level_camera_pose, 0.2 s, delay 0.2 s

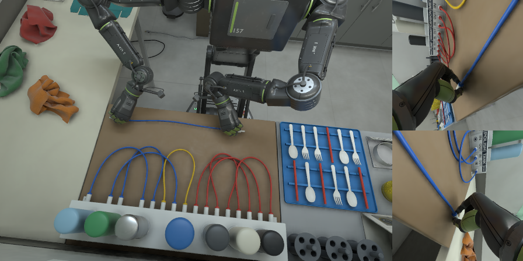R -297 795 401, -64 76 7, -10 1 -100, 0, tips 15 38 123, 16 61 127, 7 43 65, -10 41 58, -21 38 54. L 189 796 353, 64 77 -6, 10 0 100, 1, tips 15 -36 123, 16 -60 124, 7 -45 63, -10 -43 56, -20 -38 54. Base. Camera 810, 3 92 40, 100 -3 0
R426699350436576507490501400000t500500500i500500500m500500500r500500500l500500500 L547699338564577494510500600001t500500500i500500500m500500500r500500500l500500500 B500500500

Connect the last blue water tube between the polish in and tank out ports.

R428686347436576496507501400000t504523490i503481494r500500499l501500500 L546686336562577484526499597000t504477490i504523490l501500500
